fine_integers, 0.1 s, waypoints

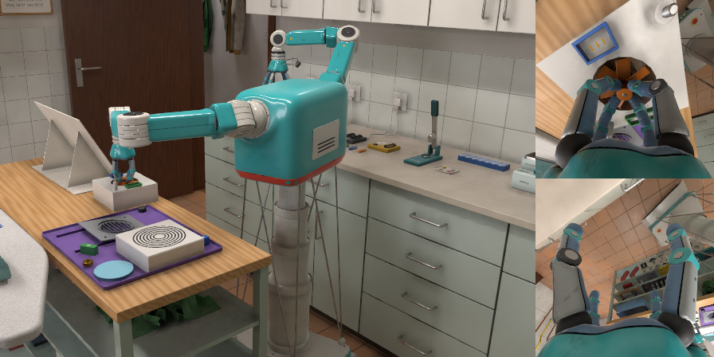R 326 -420 288, 0 0 -100, 0 100 0, 126, tips 0 -73 123, 72 0 123, 0 72 123, -72 0 123. L 451 374 78, 0 -1 -100, 0 -100 1, 17, tips 0 15 122, 15 0 122, 0 -16 122, -16 0 122. Base. Camera -954 1677 710, 51 -80 -32, -84 -54 1
32611,-41989,28803,25,-31396,-35,12610,0,-7257,12321,7242,0,12326,0,7239,12327,-7243,0,12326,45094,37376,7841,31362,68,25,1746,0,1466,12221,1494,0,12194,0,-1620,12186,-1595,0,12228,0,0,0

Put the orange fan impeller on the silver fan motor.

32566,-41952,28797,-2,-31409,-23,12610,0,-7253,12323,7235,0,12329,0,7235,12329,-7235,0,12329,45111,37397,7234,31368,56,-137,282,0,866,11964,606,-100,11818,-200,-529,11686,-776,-100,11895,-4,4,-1
